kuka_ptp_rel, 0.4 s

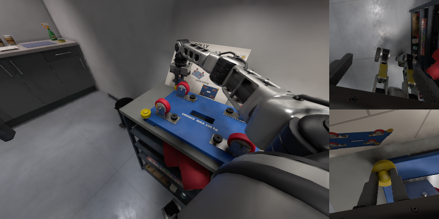R joints 83 42 -72 36 76 -94 62, 565 -459 926, 1 0 -100, -94 -35 0, 22. L joints 119 48 -89 112 117 -103 68, 355 181 1106, 0 0 -100, 0 -100 0, 110. Torso joints 382. Base. Head -34 42. Camera 106 -44 1262, 62 -42 -66, -56 -83 0

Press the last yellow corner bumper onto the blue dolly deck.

R: PTP_REL {A1 2.02, A2 1.09, A3 0.57, A4 2.19, A5 -0.57, A6 -2.70, A7 0.96}
R: GRIP(0.5)
L: PTP_REL {A1 0.09, A2 0.60, A3 0.12, A4 0.71, A5 0.05, A6 0.10, A7 0.14}
